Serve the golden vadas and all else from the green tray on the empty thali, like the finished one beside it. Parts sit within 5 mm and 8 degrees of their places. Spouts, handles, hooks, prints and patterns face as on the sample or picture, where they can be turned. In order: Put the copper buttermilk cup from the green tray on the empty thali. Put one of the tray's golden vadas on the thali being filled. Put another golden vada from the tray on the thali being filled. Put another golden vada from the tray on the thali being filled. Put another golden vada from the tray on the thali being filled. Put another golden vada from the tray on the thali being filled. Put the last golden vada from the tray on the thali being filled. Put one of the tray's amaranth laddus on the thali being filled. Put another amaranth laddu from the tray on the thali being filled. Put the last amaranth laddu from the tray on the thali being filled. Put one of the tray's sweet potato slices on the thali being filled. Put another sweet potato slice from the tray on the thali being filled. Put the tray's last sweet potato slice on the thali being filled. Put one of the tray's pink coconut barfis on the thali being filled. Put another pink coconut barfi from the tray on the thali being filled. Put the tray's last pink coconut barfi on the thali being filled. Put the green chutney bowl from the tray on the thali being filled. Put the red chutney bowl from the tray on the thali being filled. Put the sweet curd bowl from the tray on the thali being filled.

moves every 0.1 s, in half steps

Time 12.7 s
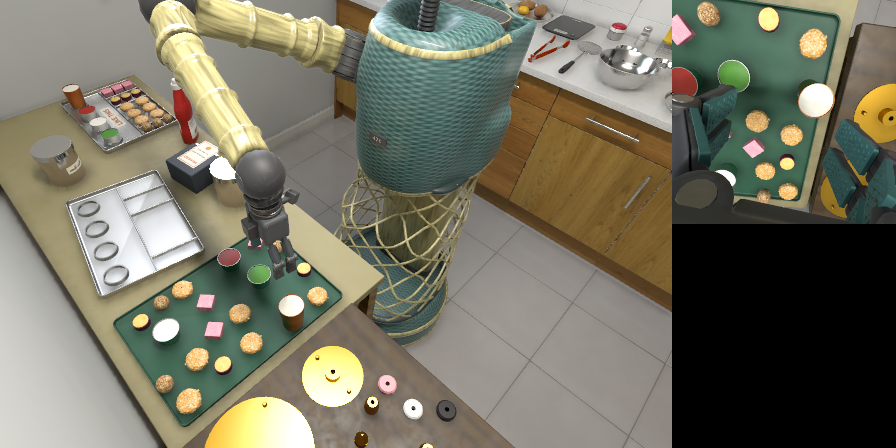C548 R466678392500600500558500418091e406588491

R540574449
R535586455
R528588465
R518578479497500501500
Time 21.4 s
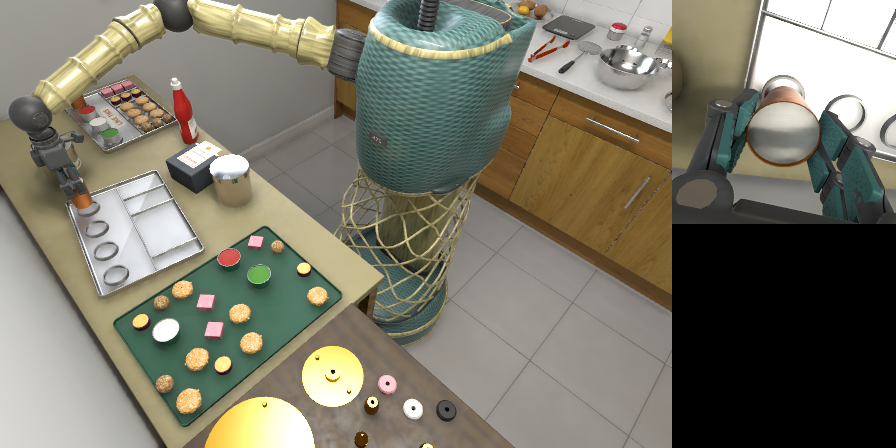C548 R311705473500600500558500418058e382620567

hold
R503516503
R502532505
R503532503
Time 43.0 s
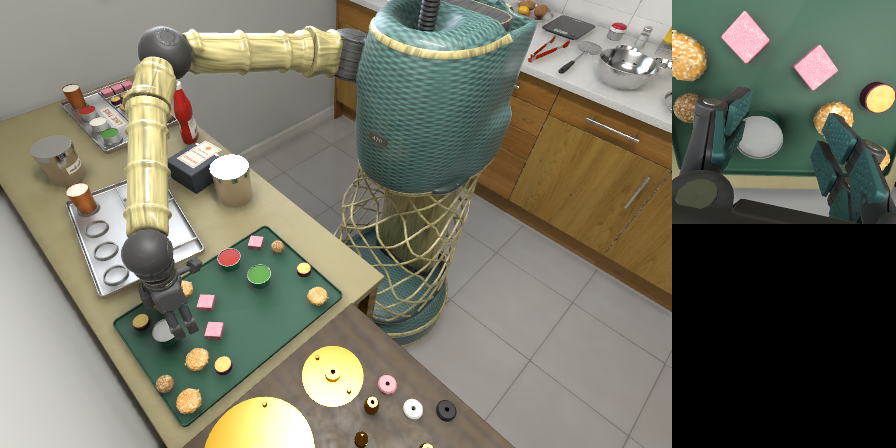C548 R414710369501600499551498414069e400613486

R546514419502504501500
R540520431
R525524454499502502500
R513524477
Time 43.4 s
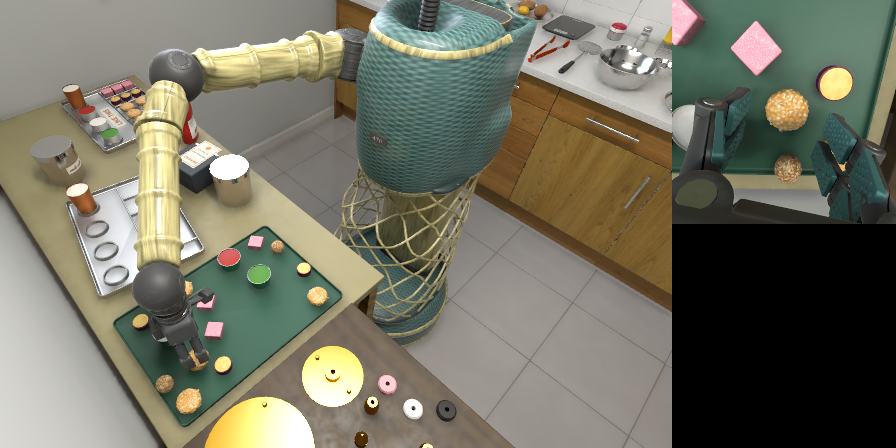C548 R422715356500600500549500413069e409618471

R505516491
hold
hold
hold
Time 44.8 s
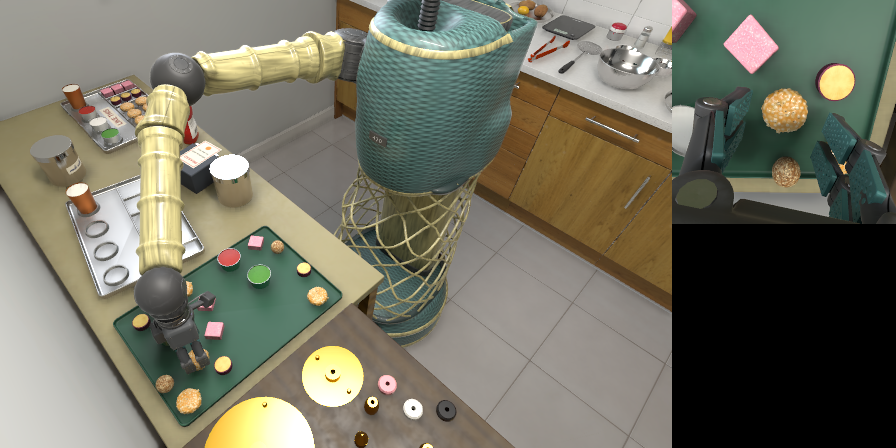C548 R422718356500600500549500413069e409621469

R503550499
R503526499
R502508501
hold
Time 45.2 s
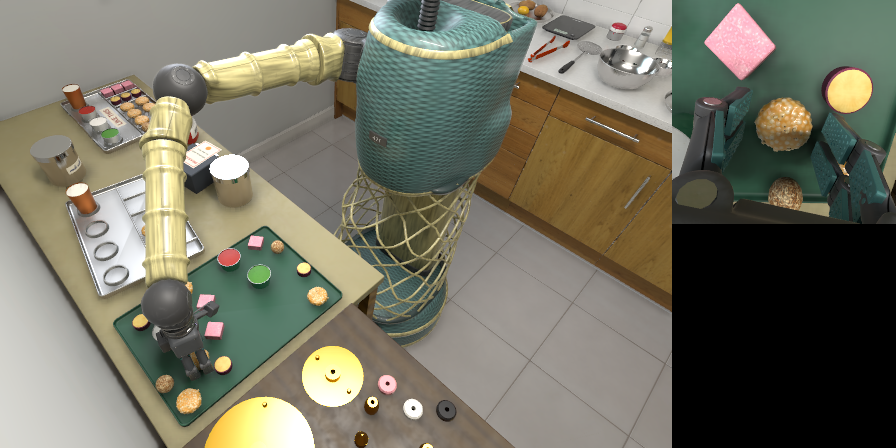C548 R422725355500600500549500413069e410625467

hold
R500500500500500500477
hold
hold
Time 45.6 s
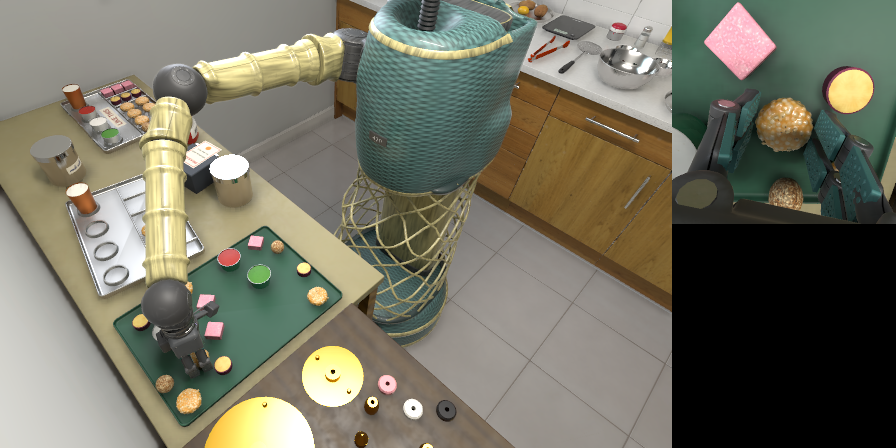C548 R422726355500600500549500413055e410625467

hold
hold
hold
R502476501
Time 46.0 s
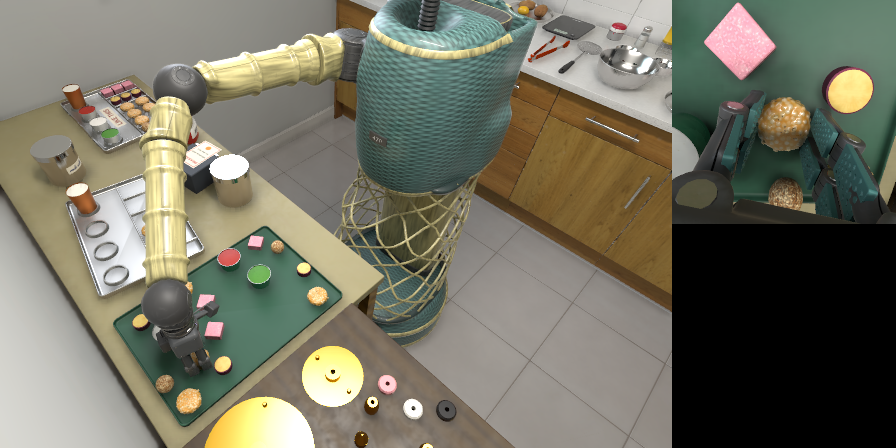C548 R422725356500600500549500413046e410625467

R499452504
R487432523
R471430549
R456452574502498501500e462452569
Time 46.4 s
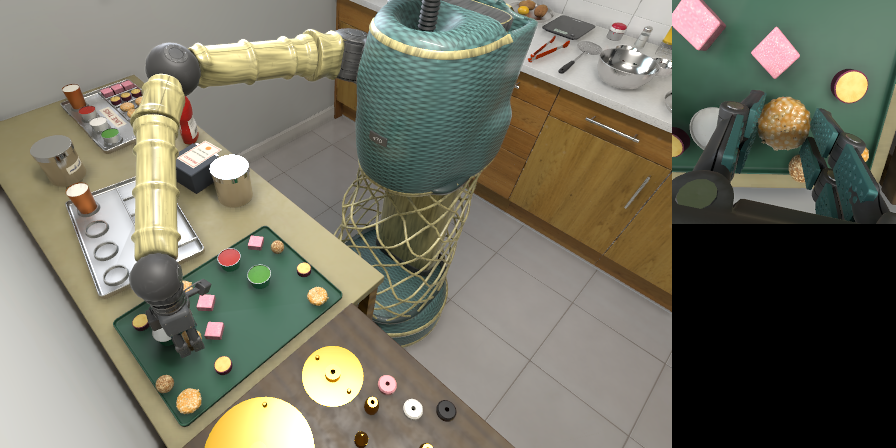C548 R418711363499600500549500413046e406616475

R449480588
R444494595502498501500
R444498597502496501500
R444500595
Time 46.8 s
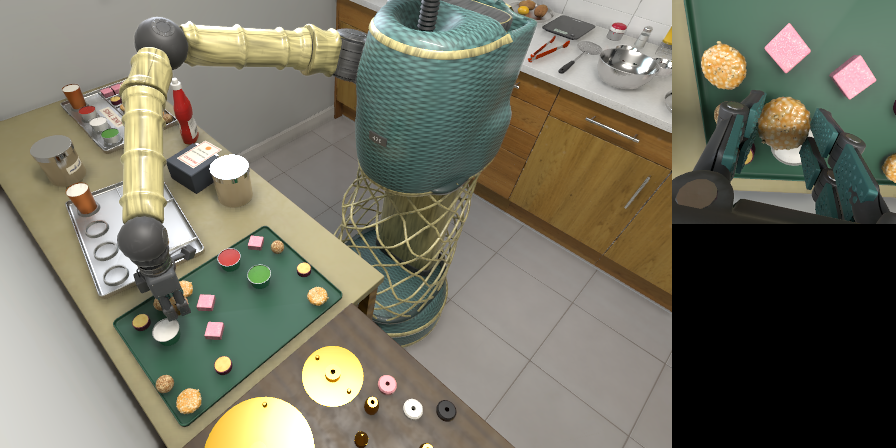C548 R406710384499600501551501414046e396610493

R444500595504498501500
R444498597504498501500
R446500597504498501500
R444500595504498501500
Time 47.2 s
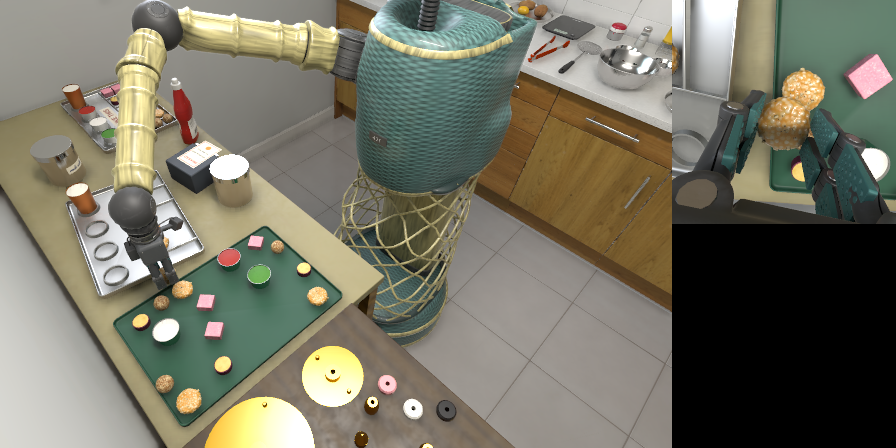C548 R393710405497600502552503415046e389609513

R444500595
R447500593502498501500
R447498593502496501500
R445498593504496501500
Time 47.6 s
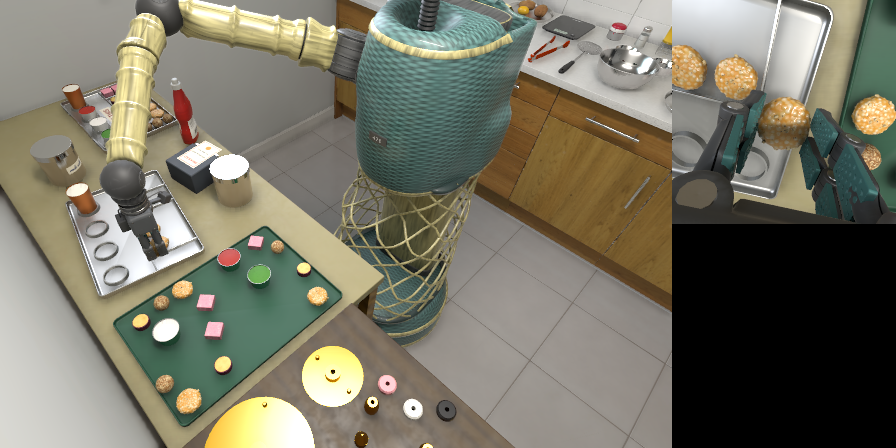C548 R381710426497600503554504416046e384608534

R447502593
R447500593504498501500
R446502595
R445508593502498501500
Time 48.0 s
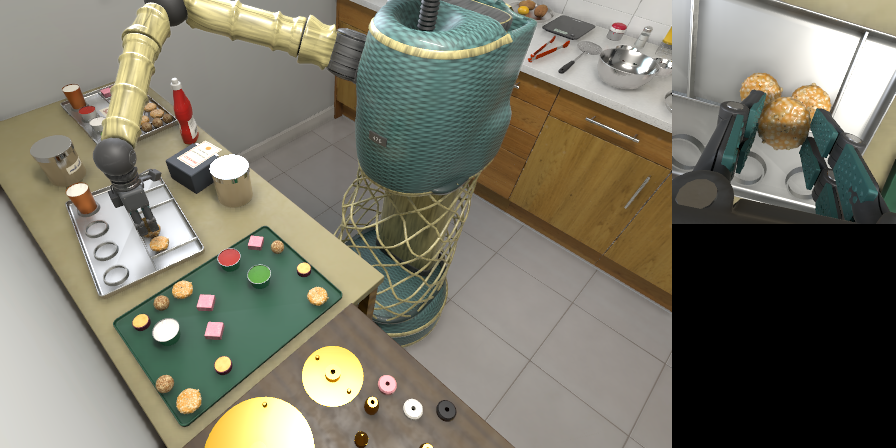C548 R370710444496600505555506417046e383610554

R446514591504498501500
R454522581504498501500
R463528565502498501500
R477530541502498501500
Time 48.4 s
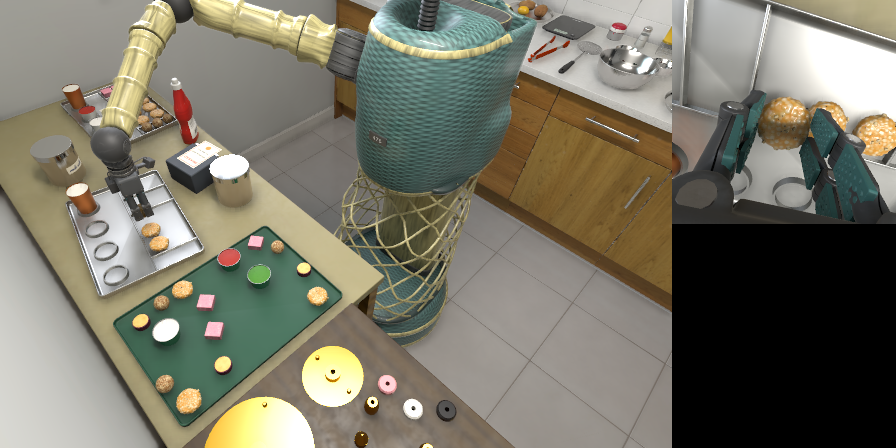C548 R359716463496600506557507418046e383614569

R488528521
R497516508
hold
hold
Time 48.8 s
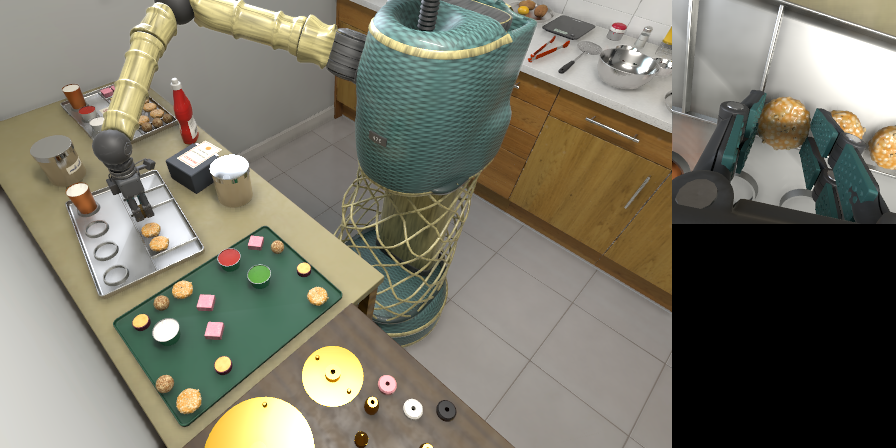C548 R358719465496600506557508418046e383616571

hold
R501500496
hold
R503502499
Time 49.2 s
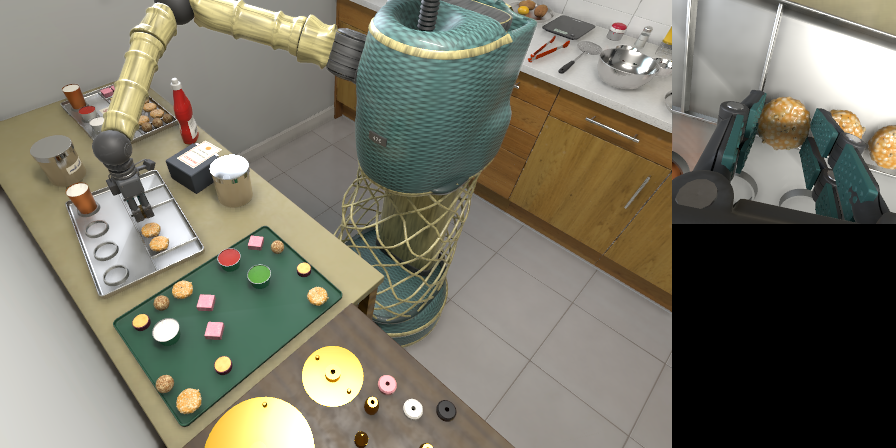C548 R358719465495600506557508418046e383615570

R502516501
R500530500501500503500
R501528498
R501516496500500500507
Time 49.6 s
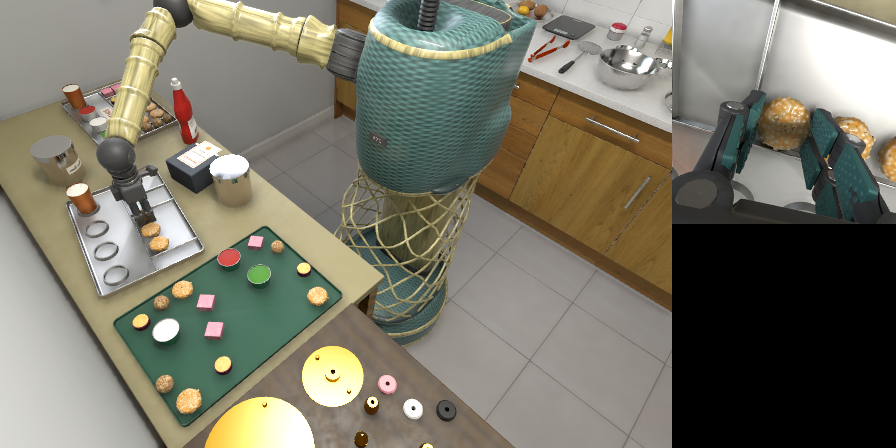C548 R358725464495600507557509418046e383617568

R503506499
hold
hold
hold
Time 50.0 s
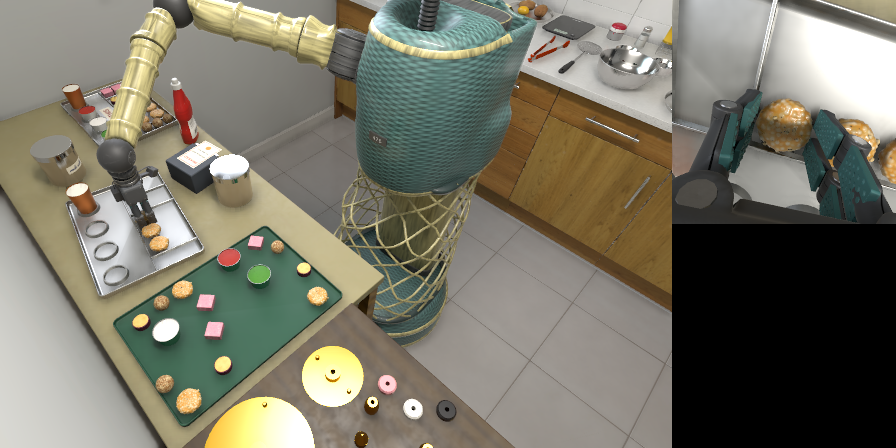C548 R358725464495600507557508418053e382617568

hold
hold
hold
hold
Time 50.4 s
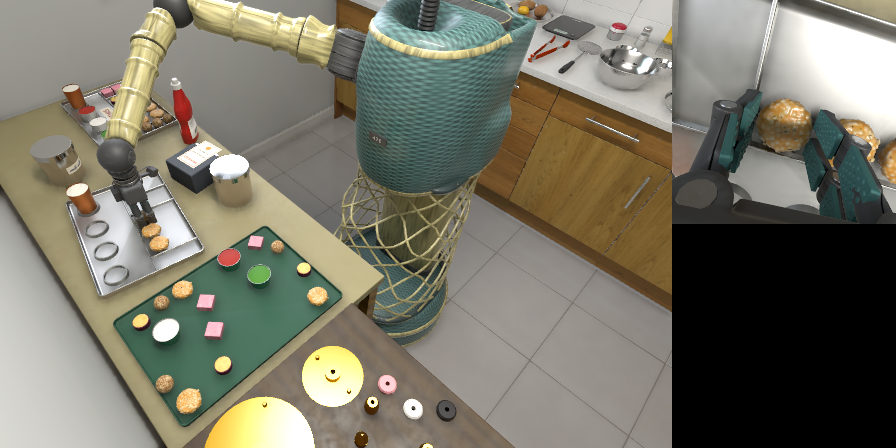C548 R358725464495600507557508418053e382617568

R504500499
hold
hold
R500498500
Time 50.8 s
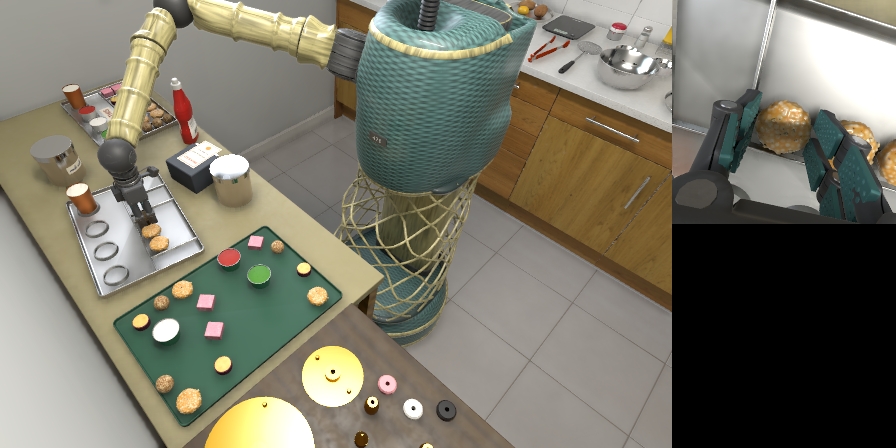C548 R358725464495600507557508418053e382617568

R500492500
R500476500
R507460492
R525446466500502500500
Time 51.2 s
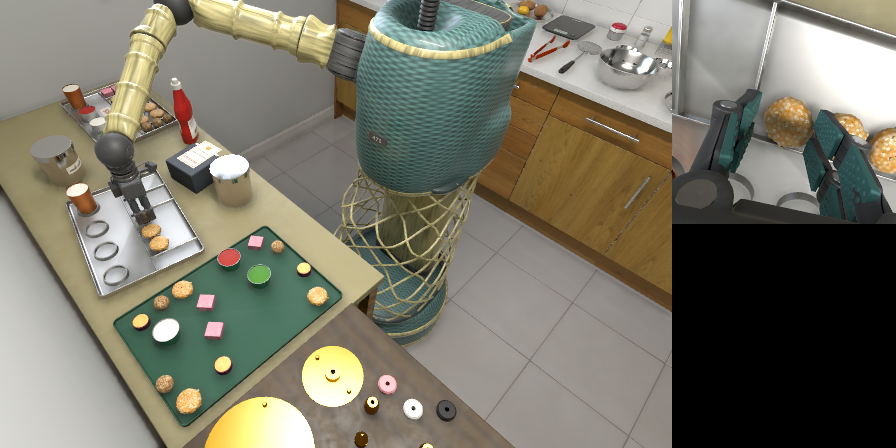C548 R359719463495600507557508418053e383615569

R540448442498504499515
R553464425498506499500
R557482421498506499500
R560492417496508499500
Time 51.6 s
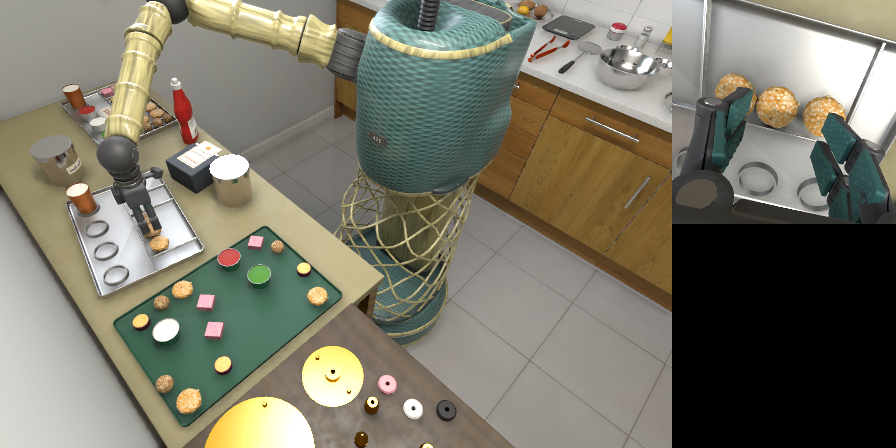C548 R370712447496600505553507416068e383610557

R560498417496508499500
R560498416497508497500
R559498413497508497500
R559500415496506499500
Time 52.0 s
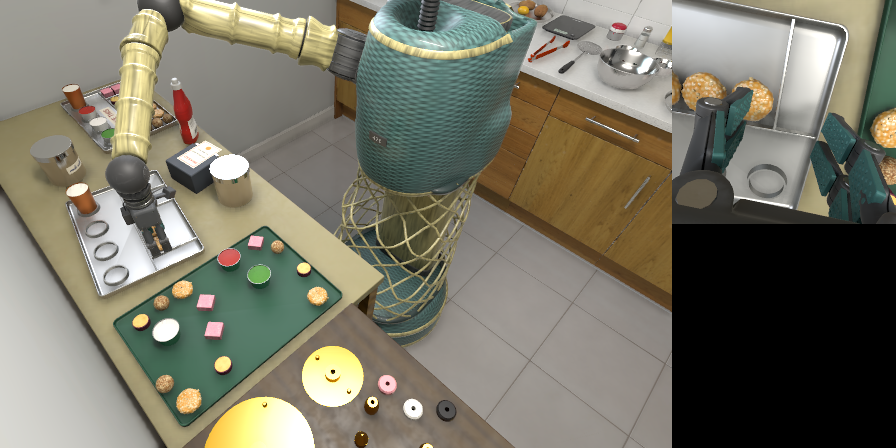C548 R384712428498600504548504412068e384608540

R560502417496506499500
R560502417496508499500e511506423
R557504419496508499500
R553508425496508499500
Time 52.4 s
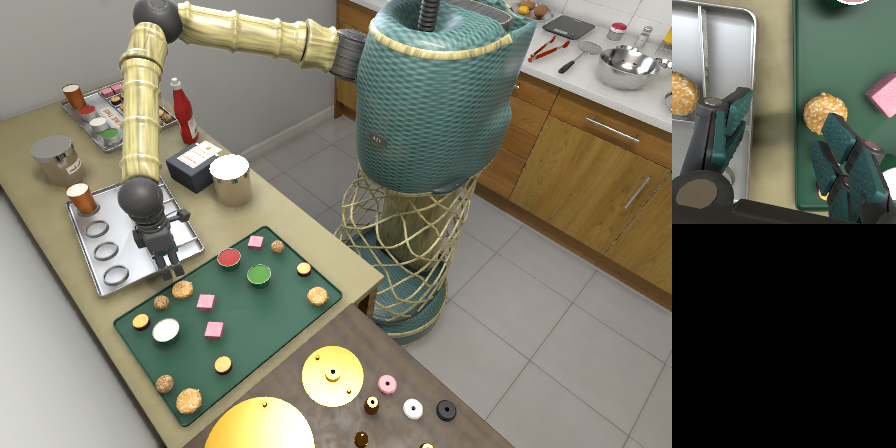C548 R396713410499600502543502410068e386608522

R545512435496506499500
R531516456496504499500
R519518477498504499500
R505510491
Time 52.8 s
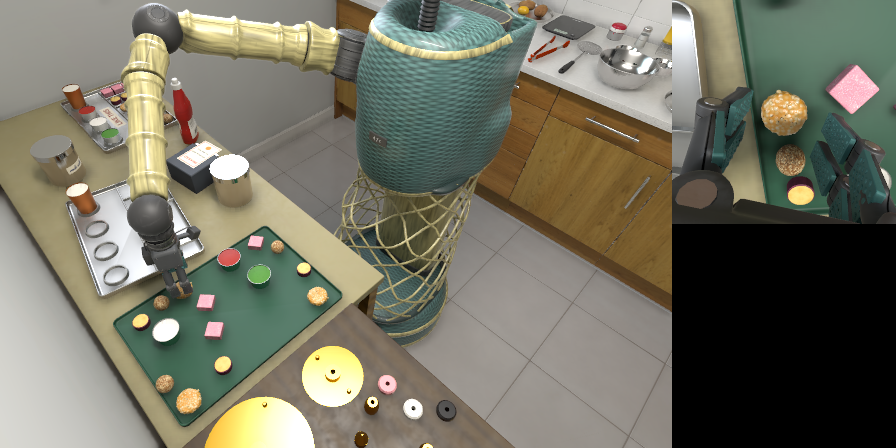C548 R402717402499600501540501408068e389610512

hold
hold
R502498501
R500506500
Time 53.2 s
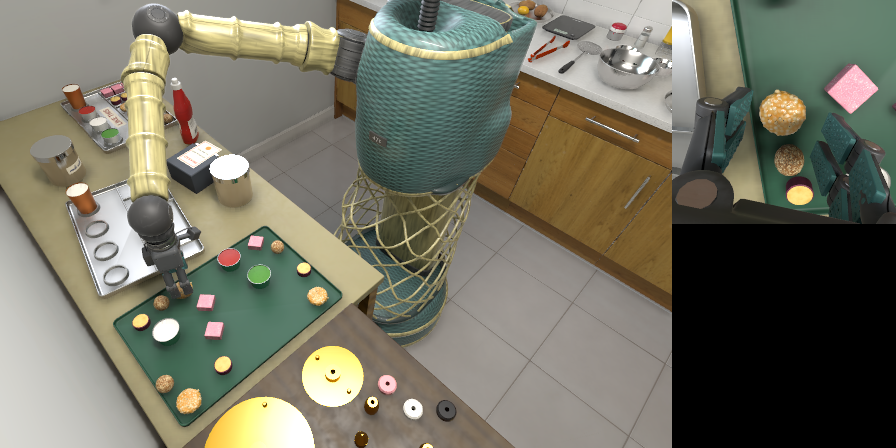C548 R402717402499600500540500408068e389610511

R500528500
R497542501
R497536501
R500520500
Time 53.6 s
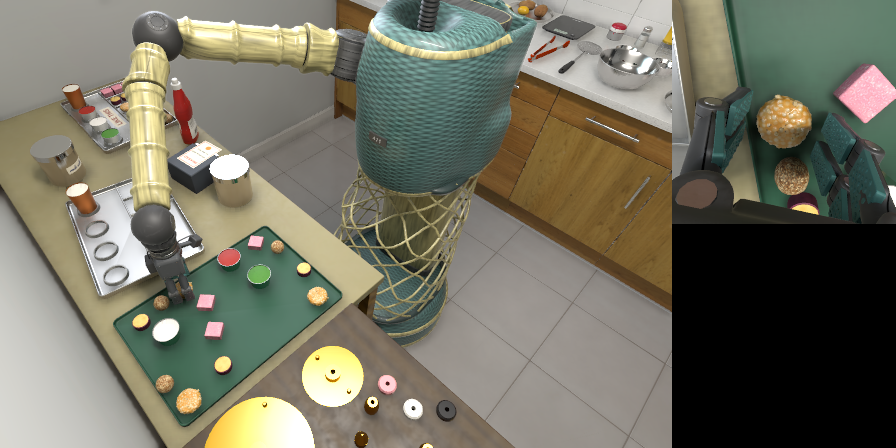C548 R402724402500600500540501408068e388614510

R502508501498500499500
hold
hold
R503498499500500500478
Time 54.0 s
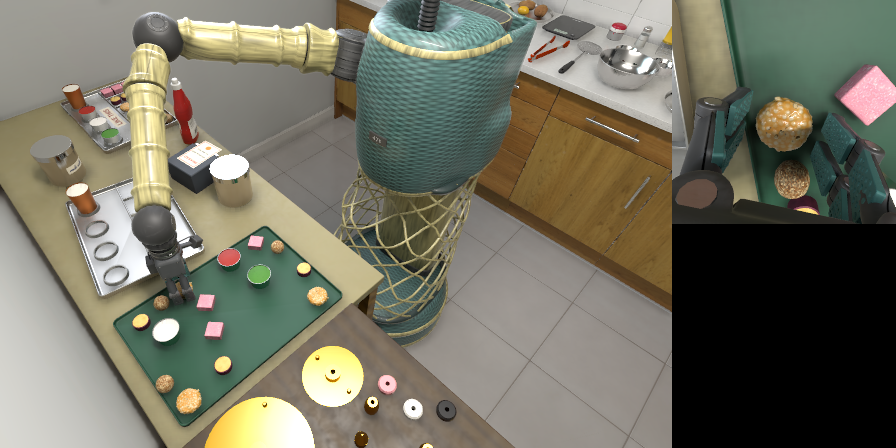C548 R402725402500600499540500408068e388614510

R503498499
hold
hold
hold
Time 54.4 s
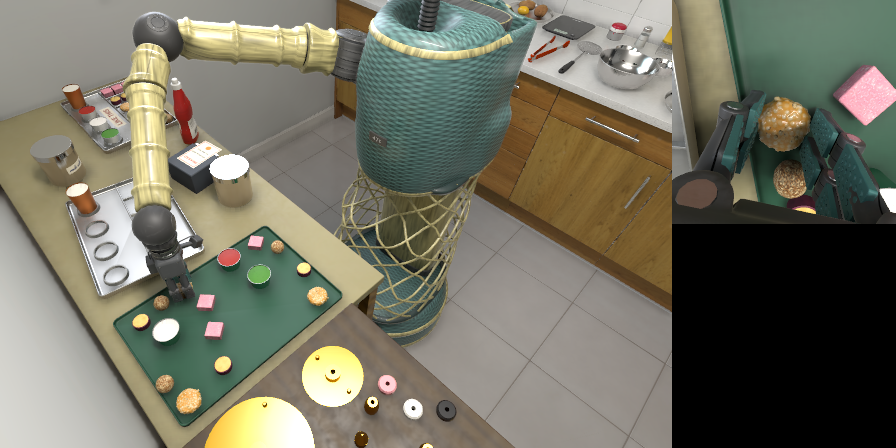C548 R402725402500600499540499408046e388614510

hold
R500476500
R499452504
R493432525500498500500
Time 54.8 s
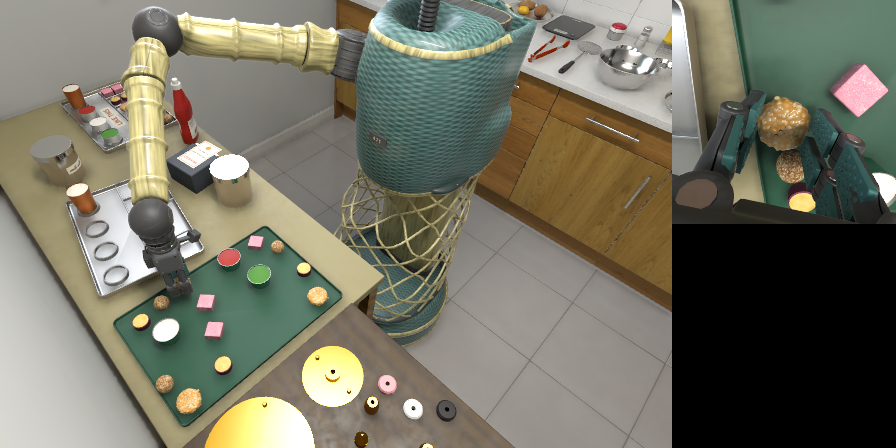C548 R402718403500600499540500408046e388612512

R483428551500496500500
R470452576500494500500
R463480595501492498500
R462496603503490499500
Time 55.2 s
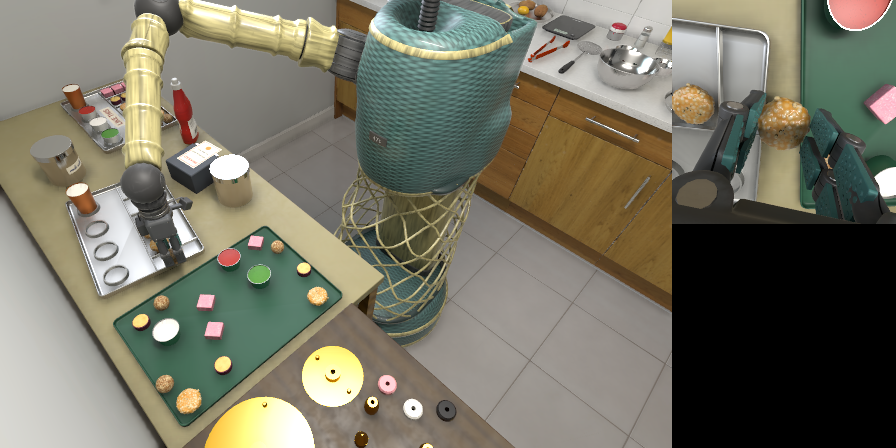C548 R396709418500600499544499410046e385607530

R462500605502490501500
R462500605502492501500
R462500605500492500500
R461502603500490500500
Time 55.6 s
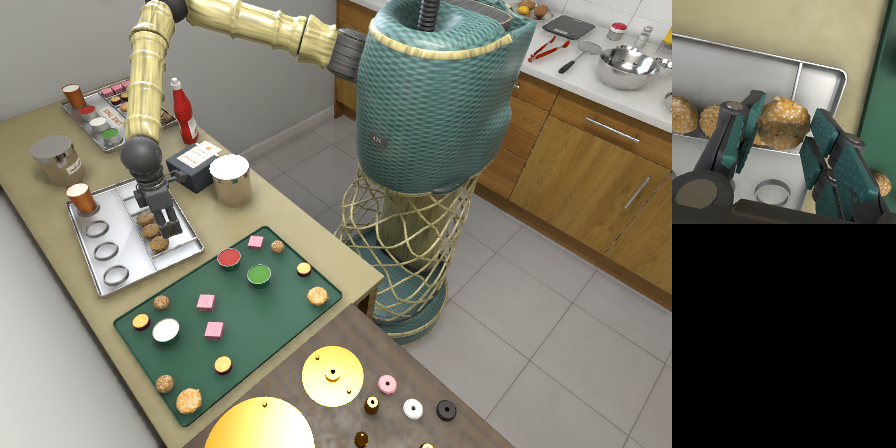C548 R387709441500600499550499413046e383608554

R463508602503490499500
R469522586503492499500
R477536564502492501500
R486540538502494501500
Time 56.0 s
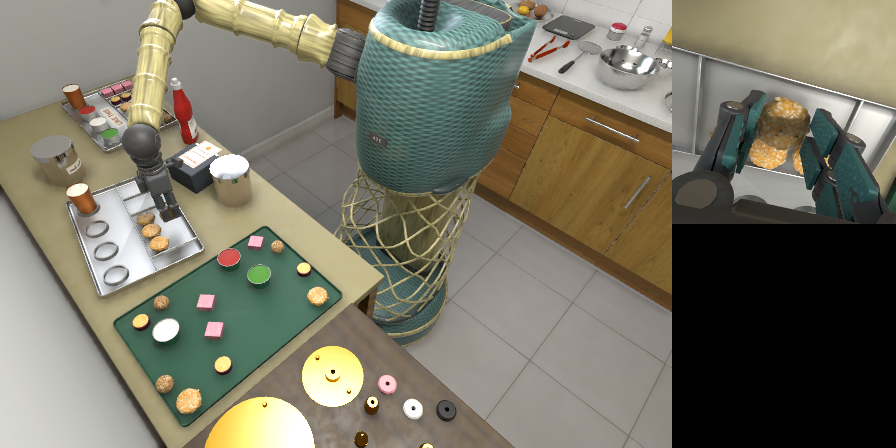C548 R380715461500600499556499417046e384613573

R495534515502496501500
R499518502
hold
hold
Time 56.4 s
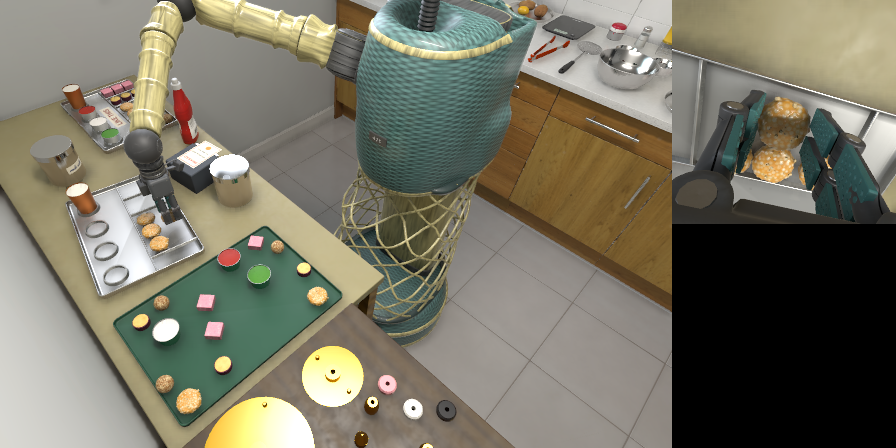C548 R379719462500600500557500418046e384615574

hold
R503500499
R503500497
hold
